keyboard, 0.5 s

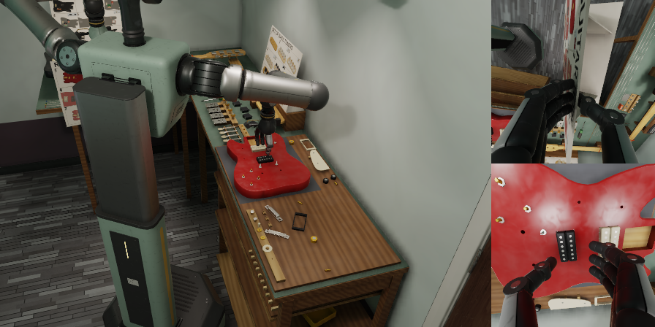R 107 1003 1516, -1 100 4, -27 -4 96, 50, tips 0 -35 145, 23 33 146, 0 33 147, -23 33 147. L -601 717 1757, -3 100 7, -44 -8 90, 0, tips 0 9 144, 23 -6 146, 0 -6 146, -23 -6 146. Base. Camera 1122, 1 59 81, 100 -2 0

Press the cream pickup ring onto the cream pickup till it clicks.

R> a1 w3 x1 L> a2 f2 w4 B 96 64 -0.5
